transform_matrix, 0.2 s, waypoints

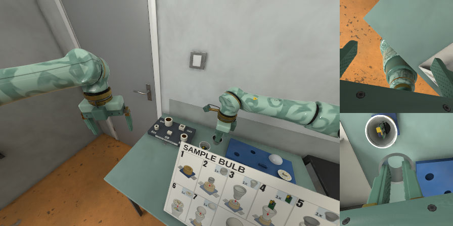R 457 -287 171, 0 0 -100, 82 -57 0, 18. L 452 148 298, 0 0 -100, 0 -100 0, 110. Base. Camera 135 -12 589, 79 -11 -60, -14 -99 0
right matrix: 0.569 0.822 0.001 0.457 0.822 -0.569 0.001 -0.287 0.001 0.000 -1.000 0.171; gripper: 0.018
left matrix: 1.000 0.001 -0.001 0.452 0.001 -1.000 0.001 0.148 -0.001 -0.001 -1.000 0.298; gripper: 0.110
base: 0.000 0.000 0.000

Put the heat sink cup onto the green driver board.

right matrix: 0.570 0.822 0.004 0.467 0.822 -0.570 0.004 -0.248 0.005 0.001 -1.000 0.167; gripper: 0.021
left matrix: 1.000 0.001 -0.001 0.451 0.001 -1.000 0.000 0.148 -0.001 0.000 -1.000 0.298
